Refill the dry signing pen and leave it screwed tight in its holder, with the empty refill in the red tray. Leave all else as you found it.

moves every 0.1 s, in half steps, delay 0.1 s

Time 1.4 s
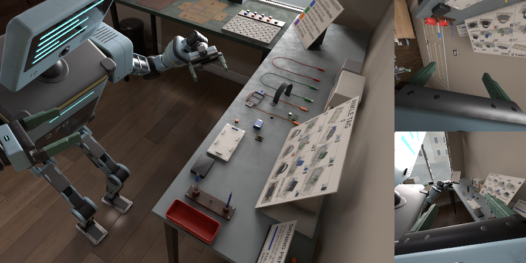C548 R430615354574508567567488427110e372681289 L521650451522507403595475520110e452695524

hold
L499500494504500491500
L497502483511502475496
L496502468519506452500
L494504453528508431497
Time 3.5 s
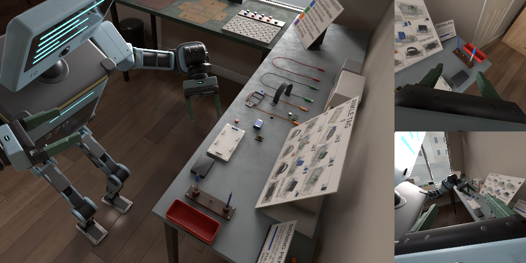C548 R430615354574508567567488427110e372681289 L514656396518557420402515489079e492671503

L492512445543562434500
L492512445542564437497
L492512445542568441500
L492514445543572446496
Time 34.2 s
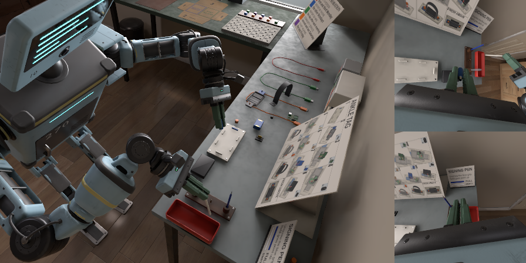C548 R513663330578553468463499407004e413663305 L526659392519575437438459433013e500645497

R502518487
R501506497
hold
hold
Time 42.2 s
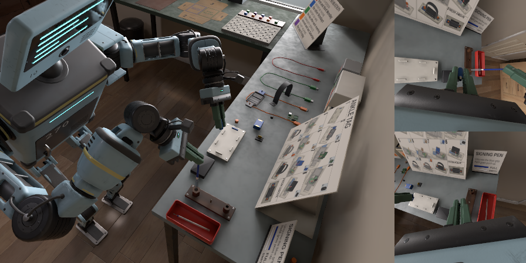C548 R509653355569573494491500400004e420647311 L526659391519575437438459433013e500645497

R500508500
R500510500
R500510500
R500508500
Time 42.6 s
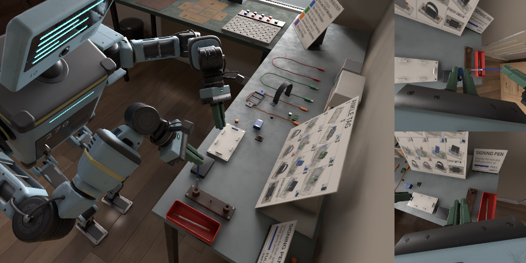C548 R509655355569572494491500400004e420647311 L526659391519575437438459433013e500645497

hold
hold
R498522501
R500548500
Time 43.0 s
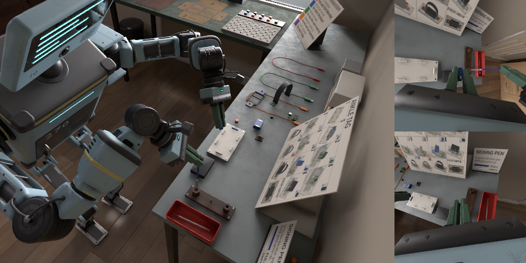C548 R509656355569572494491500400004e420648310 L526659391519575437438459433013e500645497

R500570500
R499580498
R499568498
R500548500
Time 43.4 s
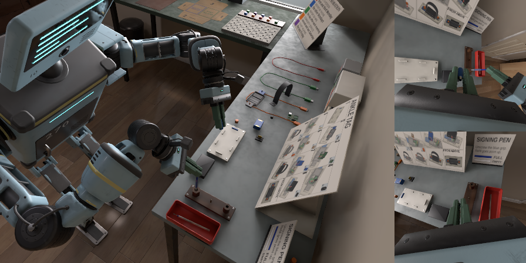C548 R509672355569573494491500400004e418656309 L526659391519575437438459433013e500645497

R500524500
R500512500500500500511
hold
hold
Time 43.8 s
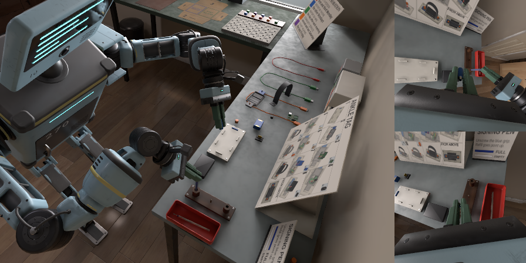C548 R509677355569572494492500400013e417660309 L526659392519575437438459433013e500645497

hold
hold
hold
R488486500500500500504 L495502491503490510500
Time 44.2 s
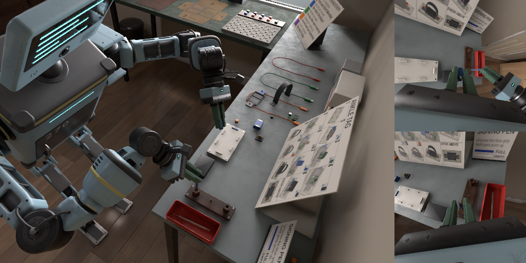C548 R509676355569572494491500400015e417660309 L526659391519575437438459433013e500645497

R472472500500498500511 L491504480506476522500
R454458485503498501500 L482506464510460534500e518482443
R440454463504498502505 L476508454514446545500
R438462439506494503500 L472508447517434550500
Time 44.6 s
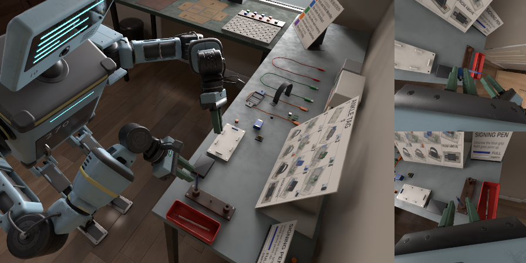C548 R501669353569573496492501400031e414658306 L523660386516582446464454419013e503643489

R441474421508492502503 L470510443521426548500
R445480412508492502500 L470510443523422544500
R446480413509492504504 L470510443523420540500e499472393
R448480417509492504500 L470510443524418535500e490470393
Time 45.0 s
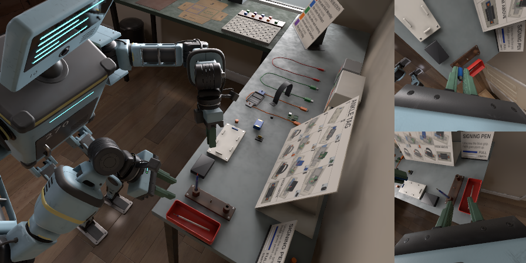C548 R488664336567574503498507400038e399658293 L517662374510594468528466410013e506638467

R450480420506494503500 L468510440524416530500e481472386
R460484438505494501500 L467512438525420523500e473474391
R474490459504496502500 L469512442526426517500e464482396
R489496481 L477508456520442511500e467486418
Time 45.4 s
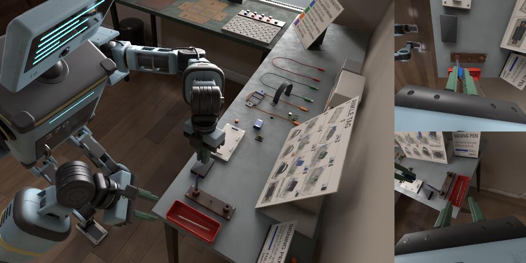C548 R478660321565575511503512401038e384657284 L510664361503600491580492441013e502632443

R497500495 L483510470513460506500e476494445
L492506486506480503500
hold
hold
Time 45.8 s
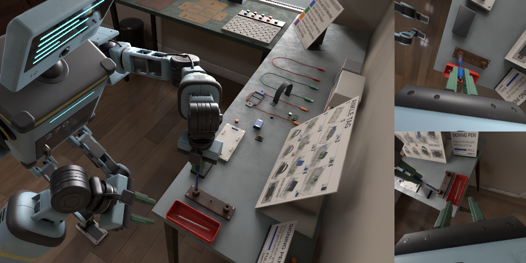C548 R478660319565575511503512401038e382657284 L507665355500600500593500463013e496631429

L500514500
L500528500
L500540500
L500542500
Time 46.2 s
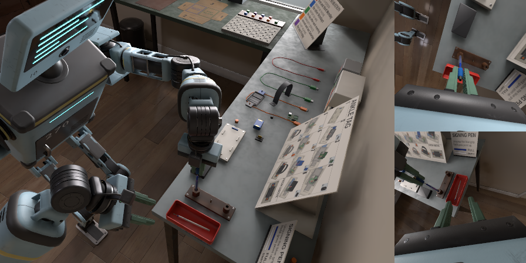C548 R478660319565575511503512401038e382657284 L507669355500600500593500462013e497632430

L500536500
L500526500
L500518500
L500512500500506500500
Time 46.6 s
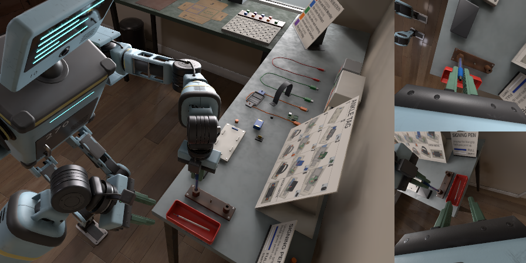C548 R478660319565575511503512401038e382657284 L507677355500600500593500462013e498637431

L500508500500546500500
L500504500499588498500
L500502500499606498500e501496502
L500500500500608500500
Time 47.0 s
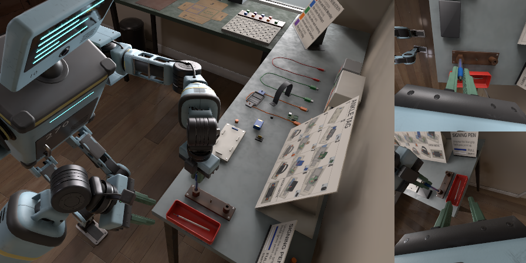C548 R478660319565575511503512401038e382657284 L507678355500600500575500434013e498638431

L502500499500608500500
L501500497499610498500e500496500
L499500498499612498500
L500500500499612498500
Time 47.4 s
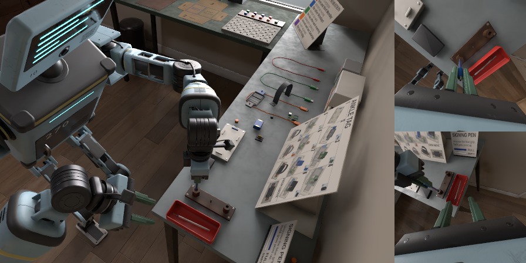C548 R478660319565575511503512401038e382657284 L507678355500600500492500400013e498637431

L500500500499610498500
L500500500499610498500e501498502
L499500498500610500500
L501500497500610500500
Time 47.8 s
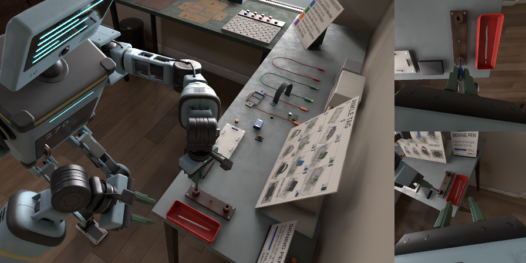C548 R478660319565575511503512401038e382657284 L507678356500600500428500431013e498637431

L499500498499610498500e501496502
L500500500499610498500
L500500500500610500500
L500500500500610500500
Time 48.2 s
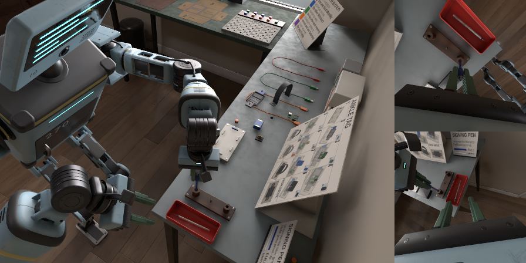C548 R478660319565575511503512401038e382657284 L507678355500600500401500517013e498637431

L500500500499610498500e501496502
L500500500499610498500
L500500500499610498500
L502500499499610498500e501496502
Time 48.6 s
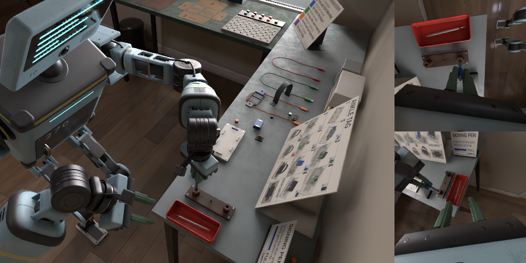C548 R478660319565575511503512401038e382657284 L507678355500600500438500578013e498637431

L502500499499610498500
L500500500499610498500
L499500498499610498500
L499500498499610498500e500496500
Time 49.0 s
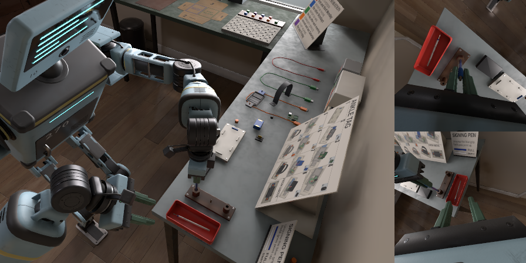C548 R478660319565575511503512401038e382657284 L507678355500600500516500599013e498637431

L499500498499610498500
L500500500500594500510
L500500500500518500508
L500500500498436501500e502498503
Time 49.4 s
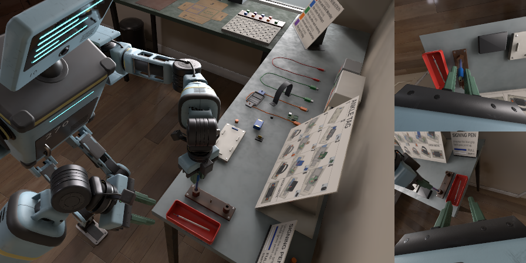C548 R478660319565575511503512401038e382657284 L507678355500600500582500558022e498637431

L500500500498396501500
L500500500501388502500
L500502500501388502500
L500500500500390500500e500496504
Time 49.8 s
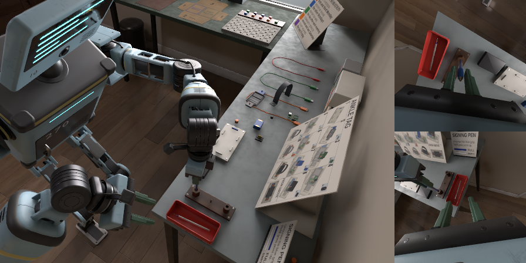C548 R478660319565575511503512401038e382657284 L507678355500600500520500598021e498637431

L500500500500390500500
L500498500501390502500
L500502500499390503500
L502500499500388500500e500496500
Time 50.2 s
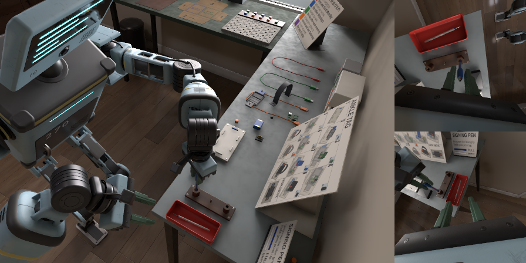C548 R478660319565575511503512401038e382657284 L507678355500600500441500581021e498637431

L501500502501388502500
L500498500501390502500
L500500500500388500500
L500500500500388500500e500498504
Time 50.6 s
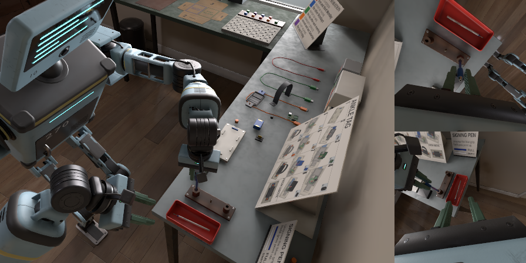C548 R478660319565575511503512401038e382657284 L507678355500600500401500510021e498637431

L500500500498390501500
L500500500499390503500
L500502500501388502500e499502498
L500500500501388502500
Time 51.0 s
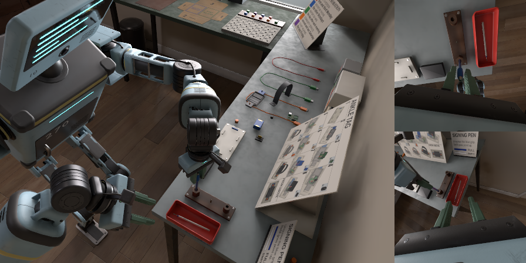C548 R478660319565575511503512401038e382657284 L507678355500600500426500433021e498638431

L500498500500390500500e500496500
L500500500500390500500
L500500500500388500500
L500502500499388503500e501500502
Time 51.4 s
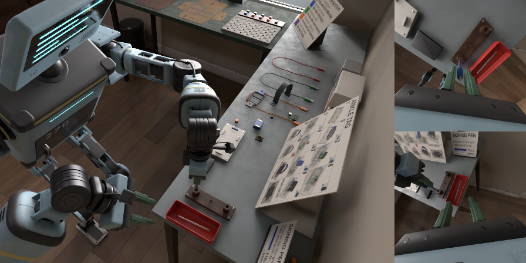C548 R478660319565575511503512401038e382657284 L507678355500600500500500400021e498637431

L500500500499390503500
L501498502500398500488
L500500500500442500500
L499500498500490500500
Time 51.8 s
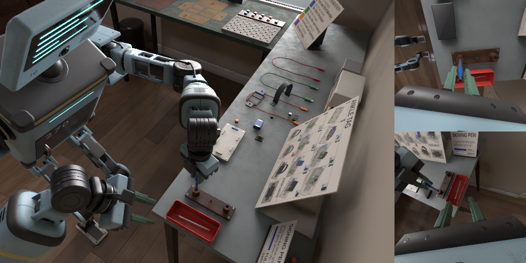C548 R478660319565575511503512401038e382657284 L507678356500600500569500428013e498638431

hold
hold
L500500500500502500495
hold
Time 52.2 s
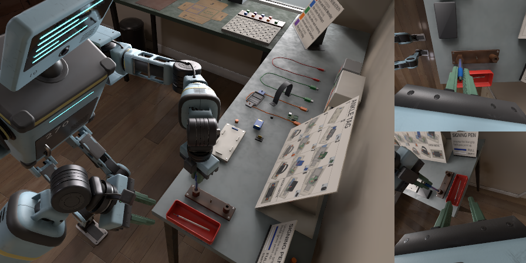C548 R478660319565575511503512401038e382657284 L507678355500600500568500427013e498638431

hold
hold
L502500499500546500500
L502502499500592500500e500494500
L500502500499608498500
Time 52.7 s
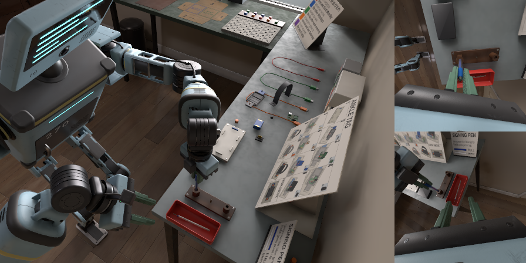C548 R478660319565575511503512401038e382657284 L507678355500600500557500418013e498638431

L500502500499608498500
L500502500499610498500
L502500499499610498500e501498502
L502500499500610500500
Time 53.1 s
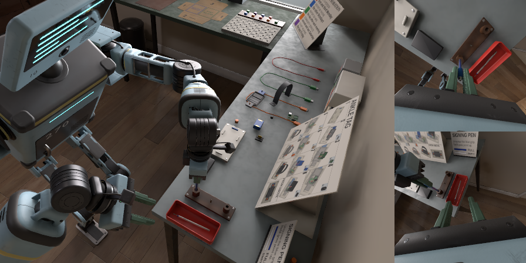C548 R478660319565575511503512401038e382657284 L507678355500600500480500402013e498638431

L500502500500610500500
L500502500499610498500e501496502
L500502500499610498500
L500500500499610498500
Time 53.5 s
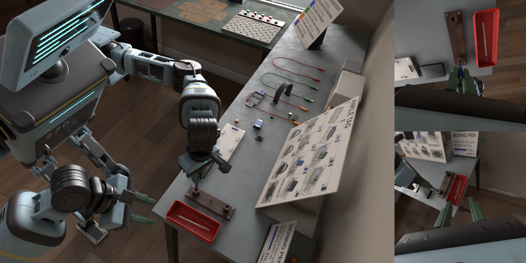C548 R478659319565575511503512401038e382657284 L507678355500600500414500449013e498637431

L500500500499610498500
L500500500501610497500e500496500
L500502500501610497500
L502500499499610498500
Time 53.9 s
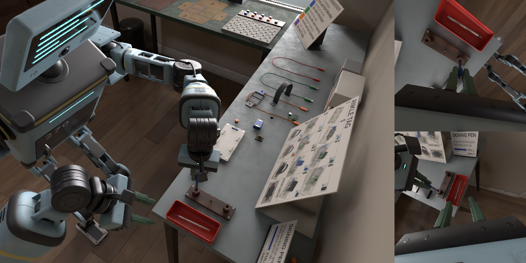C548 R478660319565575511503512401038e382657284 L507678355500600500404500529013e498637431

L502500499500610500500e499496498
L502502499499610498500
L500502500499610498500
L500502500499610498500
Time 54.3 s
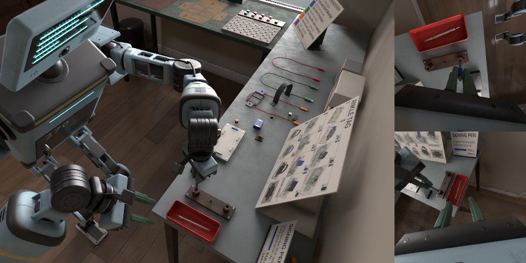C548 R478660319565575511503512401038e382657284 L507679355499600500457500590013e498637431

L502500499499610498500e500496500
L502500499499610498500
L500500500499610498500
L500500500499610498500e501498502
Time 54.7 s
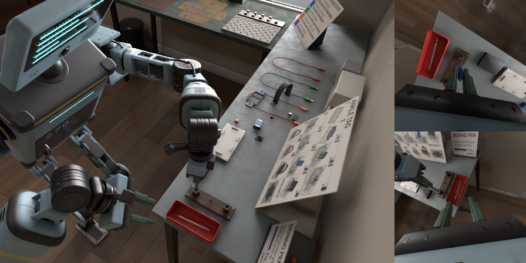C548 R478660319565575511503512401038e382657284 L507679355499600500538500593013e498637431

L500500500499594498510
L502500499499518498508
L502500499500436500500
L500502500499396503500e501498497
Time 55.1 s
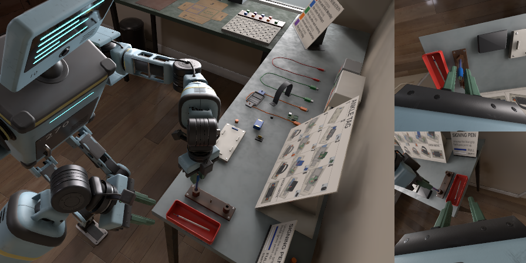C548 R478660319565575511503512401038e382657284 L507679355500600500580500561021e498637431

L497502499499388503500
L500500500500388500500
L500500500500390500500e500498500
L500500500501390502500
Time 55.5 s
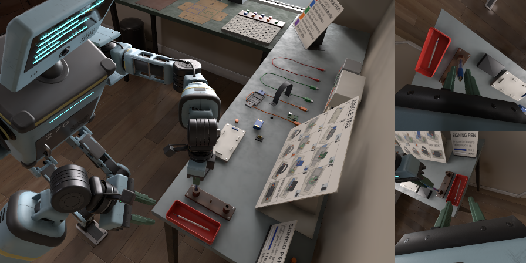C548 R478660319565575511503512401038e382657284 L507679355500600500511500599021e498637431

L500498500501388502500
L500502500501388502500e500500500
L500500500500390500500
L500498500500390500500
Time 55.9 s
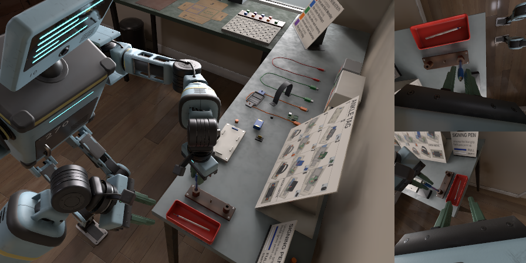C548 R478660319565575511503512401038e382657284 L507679355500600500434500575021e498637431

L500498500500390500500
L500502500499390503500e500500500
L500502500499388503500
L500500500501388502500
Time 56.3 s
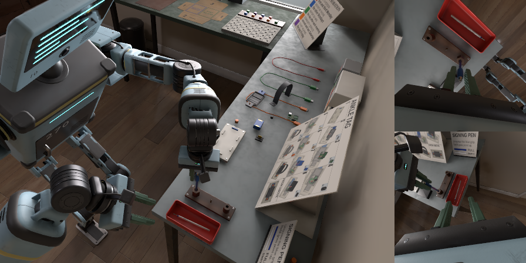C548 R478660319565575511503512401038e382657284 L507679355500600500400500502021e498638431

L498500501501390502500e500500500
L500498500500390500500
L501500502500390500500
L500502500501388502500e500498500
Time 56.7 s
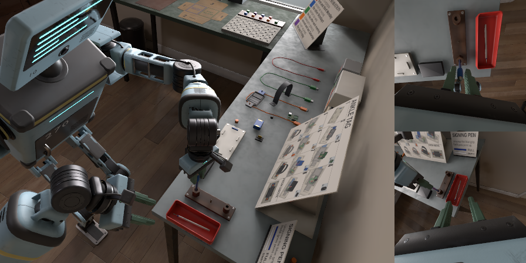C548 R478660319565575511503512401038e382656284 L507679355500600500424500435021e498638431

L500500500501388502500
L500498500500390500500
L499498498498390501500
L500502500498390501500e501502502
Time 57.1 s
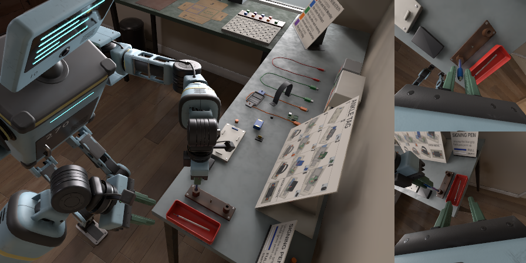C548 R478660319565575511503512401038e382657284 L507679355500600500508500400021e498638431

L500500500500398500488
L500500500500442500500
L500502500501488502500
hold
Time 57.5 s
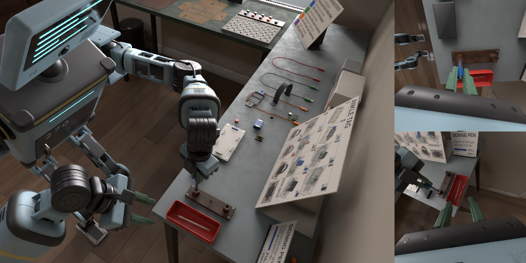C548 R478660319565575511503512401038e382657284 L507678355500600500567500426013e498638431

L500502500500504500495
hold
hold
L500502500500546500500
